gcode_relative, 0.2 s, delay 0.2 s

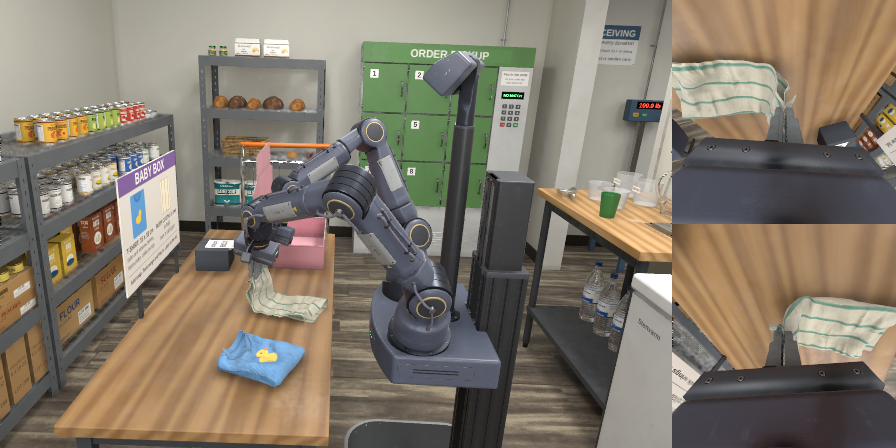R 494 -49 113, 26 15 -95, -96 17 -23, 2. L 508 31 112, 15 -39 -91, 96 -17 23, 3. Base. Camera 251 1308 666, 3 -95 -30, -100 -4 4

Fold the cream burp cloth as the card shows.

T1 G91 G1 X-13.5 Y3.3 Z-0.7 A-0.2 B-2.0 C0.0 S0.0
T2 G91 G1 X-13.2 Y2.3 Z-0.8 A-0.3 B-1.7 C0.1 S0.0
